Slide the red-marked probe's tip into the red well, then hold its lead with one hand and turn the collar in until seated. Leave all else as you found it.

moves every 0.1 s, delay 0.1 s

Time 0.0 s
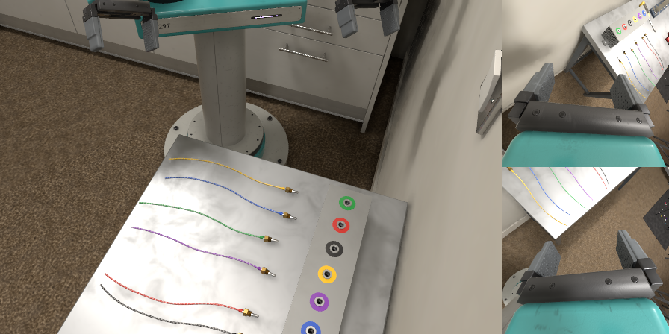C553 R445629411513566426423460451094 L561637432517557420410476464094

hold
L499500499500501500500
L496501495501505498500
L491502489502511495500
L485503483504518492500
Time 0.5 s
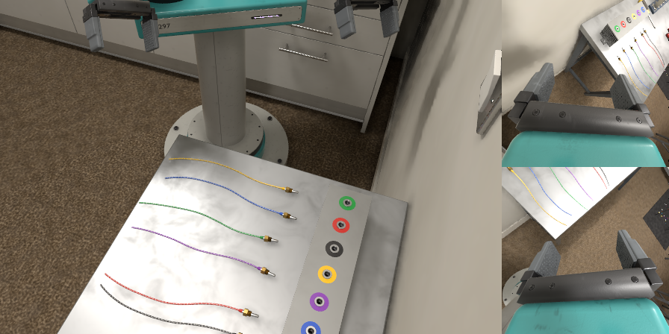C553 R445629411513566426423460451094 L560637431515557419408478467094

L480505480505525489500
L477506477505531486500
L476508477506536482500
L476510479506540479500
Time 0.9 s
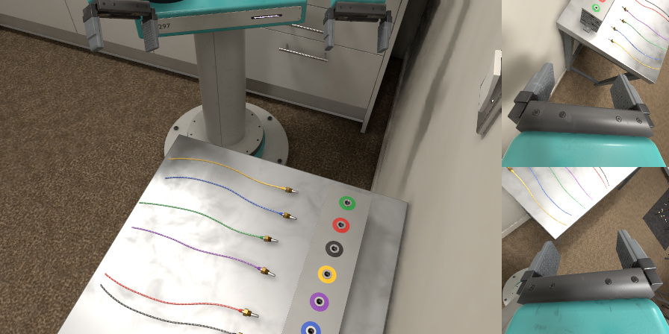C553 R445629411513566426423459451094 L550639421493563422400498508094

L478511482506542478500
L482513485506543477500
L487513488506542477500
L493512491505538478500
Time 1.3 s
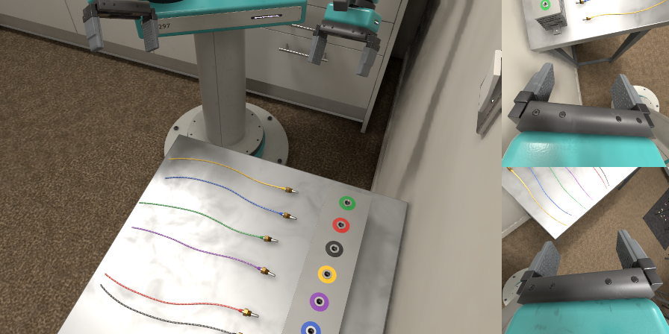C553 R445629411513566426423459451094 L543644415474574438423523559094

L497511493504534480500
L501509495504528483500
L503507496503523486500
L503504498502516490500
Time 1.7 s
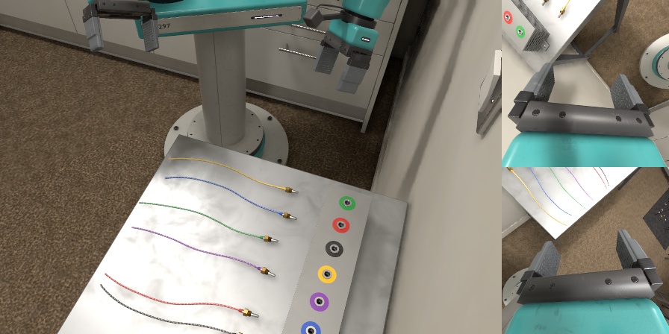C553 R445629411513566426423459451094 L541649411471586458472534590094

L502502499501508495500
L501500499501503498500
hold
L500500500
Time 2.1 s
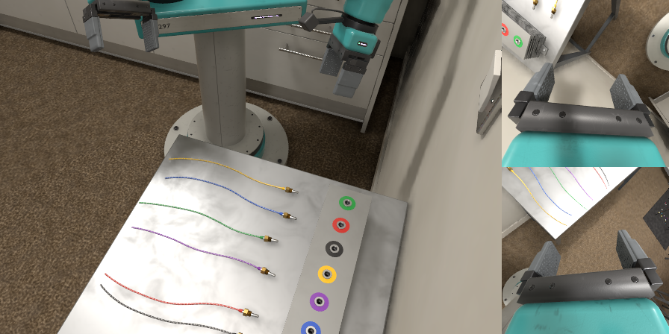C553 R445629411513566426423460451094 L542650411474590465490534594094

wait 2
R503500496499497501500
R508499486498492503500
R515499474497484506500
R521499464495477509500
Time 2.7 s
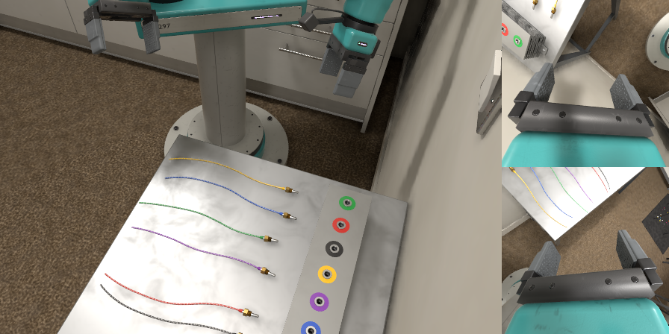C553 R446629409514565425425458449094 L542650411474590465490534594094

R525500458493471512500
R527502454492466514500
R524505454491464516500
R521508455490463518500
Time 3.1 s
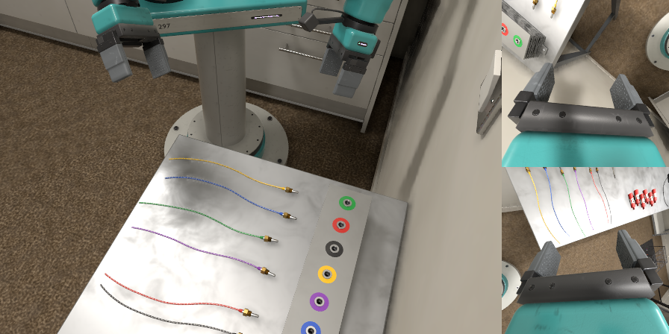C553 R457629391535562430461442429094 L542650411474590465490534594094

R518510460490465519500
R512511467491469517500
R507511474493473515500
R503510480495479512500
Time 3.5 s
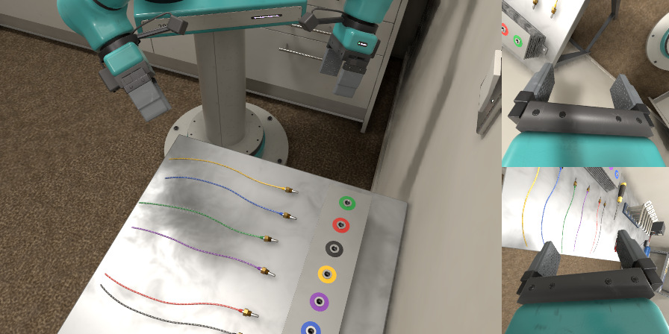C553 R464634373551565444517429432094 L542650411474590465490534594094

R502508487497487508500
R500505494498494504500
R500501499499498501500
R500500500
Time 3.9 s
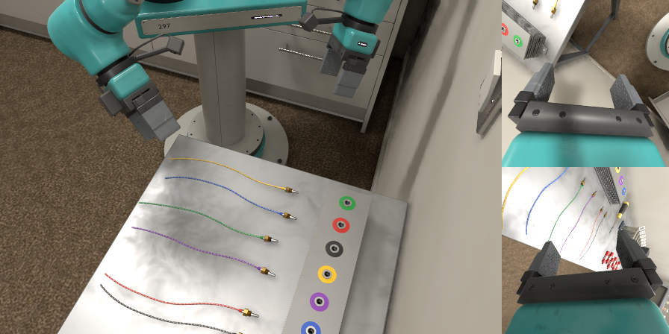C553 R465637367553569452540429442094 L542650411474590465490534594094

hold
hold
R499504495498496503500 L500500497498504498500
R496509488494489508460 L499500491495510496500
R491518474489479515460 L498500477490522490500
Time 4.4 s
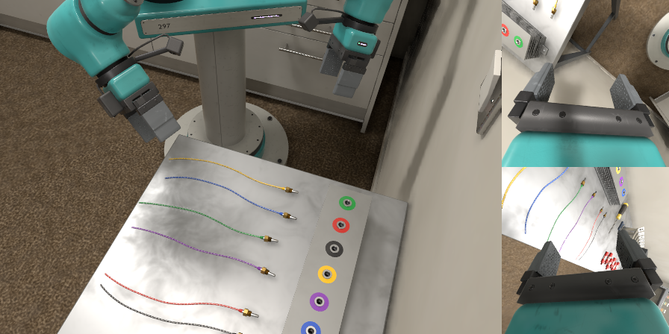C553 R465637367554569452541429443094 L542650411474590465491534593094

R485525460484470521460 L497499464484533485477
R481531451482465524460 L496498454481539481500
R479530449481465525460 L497495452480539479500
R479531448481466524460 L497493451479538478500
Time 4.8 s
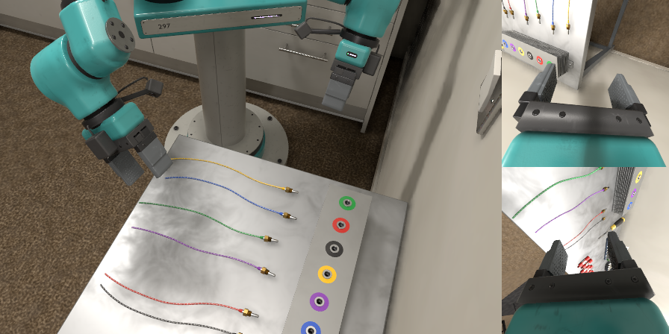C553 R459647351551575458578439484063 L541649396474587457540550577083

R480530449481466524500 L497492451479537477500
R484531454483467524500 L497494453480535476500
R491533460485468523500 L497497454481534475500
R497530469488472520500 L496502456482533475500
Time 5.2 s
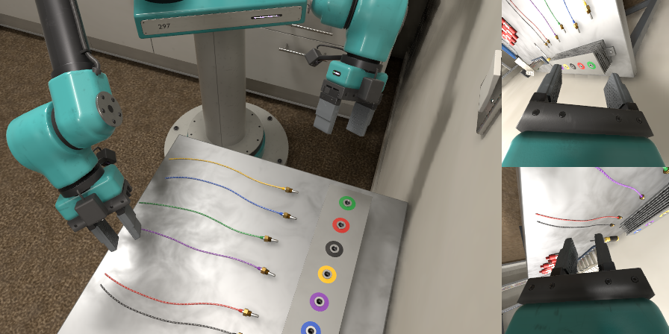C553 R451659332544581461588469535031 L539647378476581447583546532071

R501523481492479514500 L494509459483533474500
R502512492495488508500 L495511469487528477500
R501505497 L496510482492518485500
R501500499499499501500 L498505492495509492500
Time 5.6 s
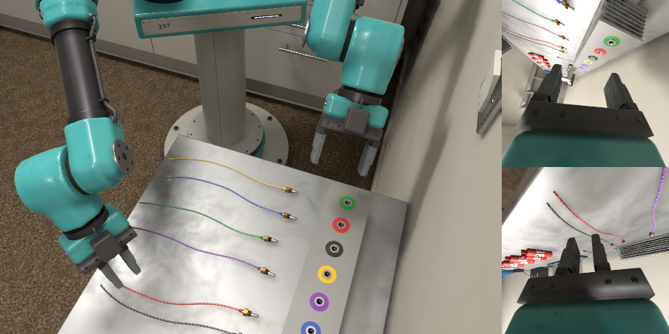C553 R450671321536586463572499569023 L537650358477575438596508473071

L500502497498504497500
hold
hold
hold
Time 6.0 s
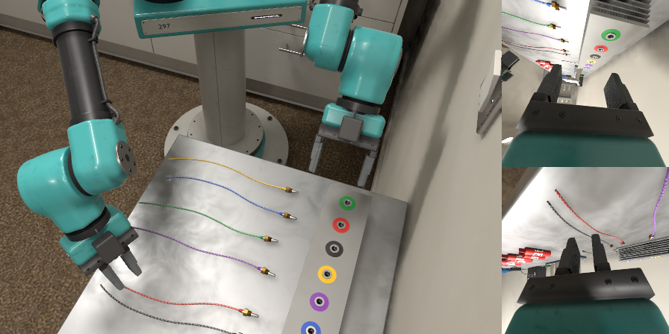C553 R450671320536586463571500570023 L536651356476574437594500465071

R503504498
R507508495
R512514491
R514517488
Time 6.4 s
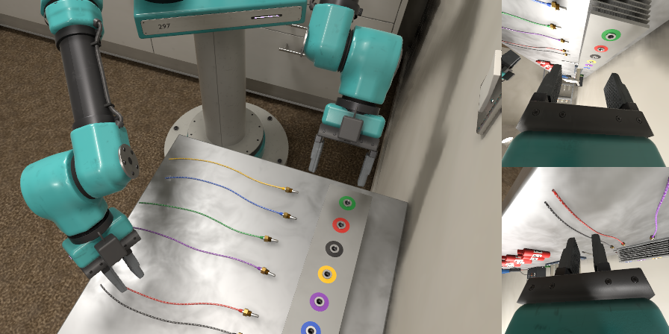C553 R452672319536586463572500570023 L536651356476574437594500465071

R512518490
R508514493
R504511497
R502509499
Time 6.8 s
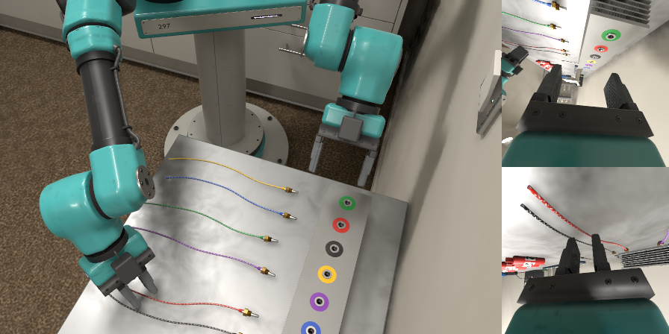C553 R456679315536586463572500570023 L536651356476574437594500465071

hold
R500503500
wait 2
R500503499500500500495
hold
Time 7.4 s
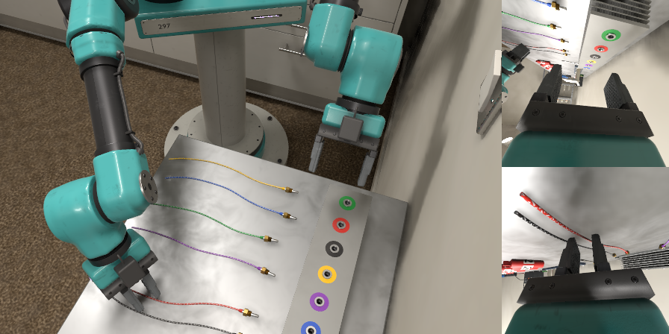C553 R457681315536586463572500570023 L536651356476574437594500465071

R500503499500500500495
hold
hold
hold
R500503500500500500496
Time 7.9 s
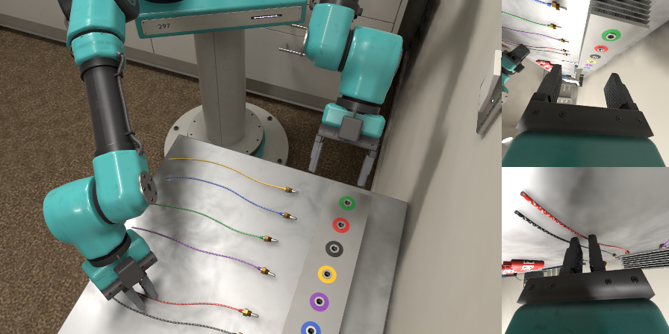C553 R457681315536586463572500570014 L536651356476574437594500465071

hold
R501503500500500500497
hold
R500503500500500500497
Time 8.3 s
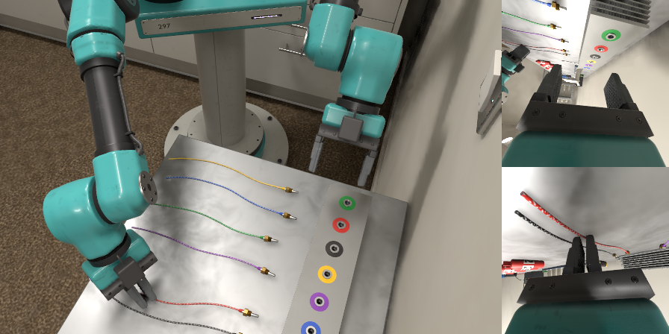C553 R457681315536586463572500570006 L536651356476574437594500465071

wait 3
L500500500
hold
hold
R501494500499500501500
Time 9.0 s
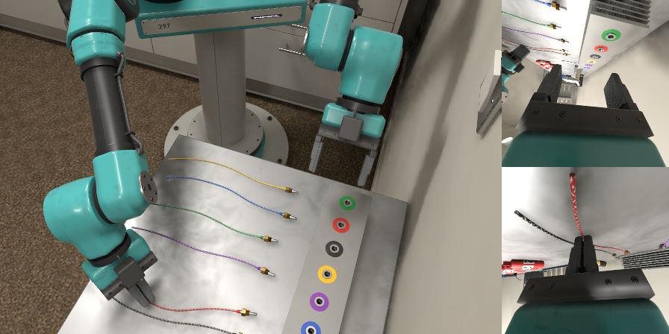C553 R457681315536586463572500570002 L536651356476574437594500465071

R501483500497500502500
R505469500493500504500
R511463500491500506500
R528461500490500507500
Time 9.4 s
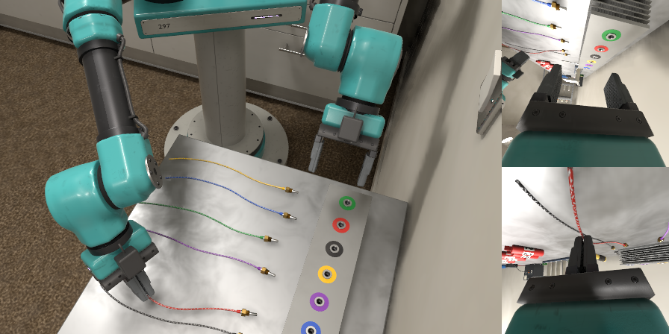C553 R458672315532585458571508570001 L536651356476574437594500465071

R544461500489499508500
R558461500488499508500
R562460499488499508500
R560461500489499507500
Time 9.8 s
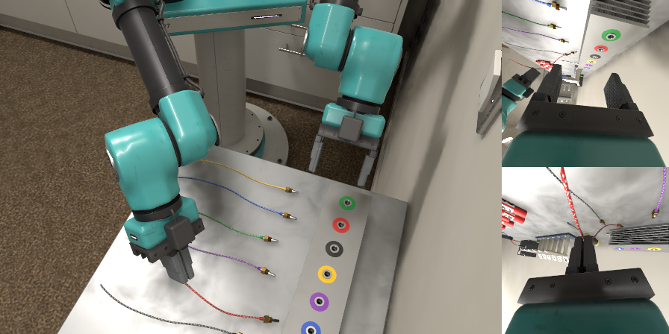C553 R478655315523580444569527567001 L536651356476574437594500465071

R551461500489499506500
R534461500492500505500
R518461499496500503500
R506461499
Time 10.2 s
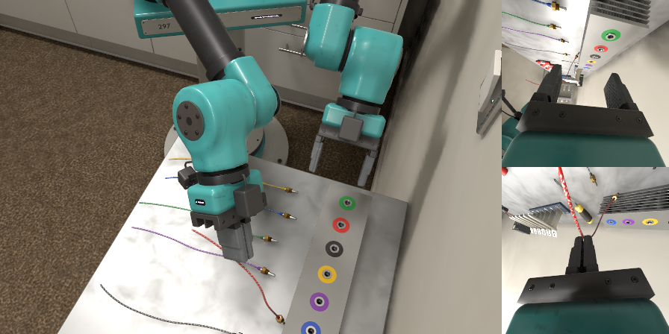C553 R497638315516574435565541563001 L537651356476574437594500465071

R503461501500499500500
R504461506501498500500
R508464510504497500500
R513474516507496499500
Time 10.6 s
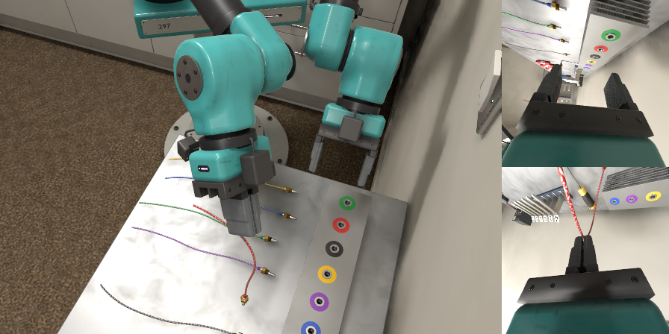C553 R499623316517574435564542564001 L537651356476574437594500465071

R519484523509494499500
R523493531511492500500
R527498536514490501500
R529501539515488502500
